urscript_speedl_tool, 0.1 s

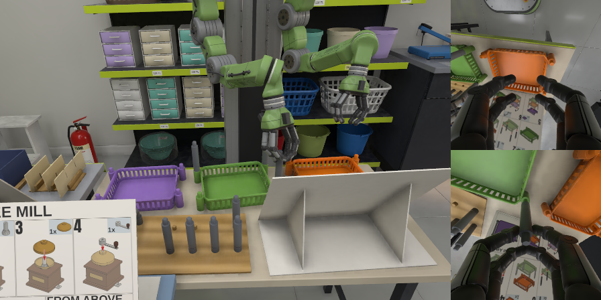R 160 449 732, 17 94 -31, 87 0 48, 15, tips 18 -15 146, 18 16 146, -18 5 141, -18 -5 141. L 412 419 925, -17 94 -30, 98 19 5, 34, tips 18 25 147, 18 -25 147, -18 -25 147, -18 25 147. Base. Camera 613, -1 50 87, 100 3 0

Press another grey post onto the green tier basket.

speedl(in_tool([0.021, 0.001, 0.031, 0.00, 0.00, 0.00]), a=5) # right
rq_move(254) # right
set_thumb([0.000, 0.000, 0.000]) # right
set_index([0.000, 0.000, 0.000]) # right
set_middle([0.000, 0.000, 0.000]) # right
set_ring([0.000, 0.000, 0.000]) # right
speedl(in_tool([0.000, 0.000, 0.000, 0.00, 0.00, 0.00]), a=5) # left
rq_move(185) # left
set_thumb([0.000, 0.000, 0.000]) # left
set_index([0.000, 0.000, 0.000]) # left
set_middle([0.000, 0.000, 0.000]) # left
set_ring([0.000, 0.000, 0.000]) # left
set_base([0.000, 0.000, 0.00])
